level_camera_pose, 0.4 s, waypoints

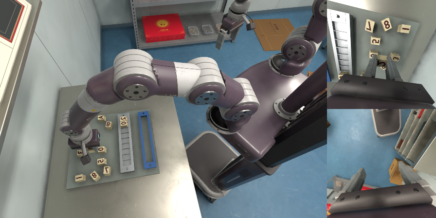R 302 577 708, 0 100 0, -76 0 -64, 94. L -276 713 233, -8 100 -3, -98 -8 -16, 28. Base. Camera 806, 1 86 51, 100 -1 0
R575644427500600500424500436094 L431678308492600497402492484028 B500500500

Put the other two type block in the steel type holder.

L454678330493600498402493484000
